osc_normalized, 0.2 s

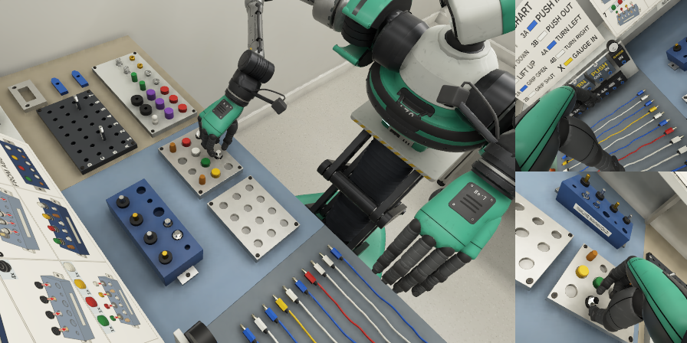R 447 -261 46, 0 0 -100, 100 0 0, 10, tips 15 29 124, 15 64 125, 6 43 74, -10 40 66, -21 39 59. L 475 181 297, 0 0 -100, -100 0 0, 96, tips 15 12 123, 21 -106 124, 4 -106 125, -13 -107 122, -28 -104 102. Base. Camera 815 157 727, -47 -37 -80, -74 66 13

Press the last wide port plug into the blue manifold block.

[0.000, 0.000, -0.030, 0.000, 0.000, 0.000, 0.80, 0.000, 0.000, 0.000, 0.000, 0.000, 0.000, 0.000, 0.000, 0.000, 0.000, 0.000, 0.000, 0.000, 0.000, 0.000, 0.000, 0.000, 0.000, 0.000, 0.000, 0.000, -1.00, 0.000, 0.000, 0.000, 0.000, 0.000, 0.000, 0.000, 0.000, 0.000, 0.000, 0.000, 0.000, 0.000, 0.000, 0.000, 0.000, 0.000, 0.000]
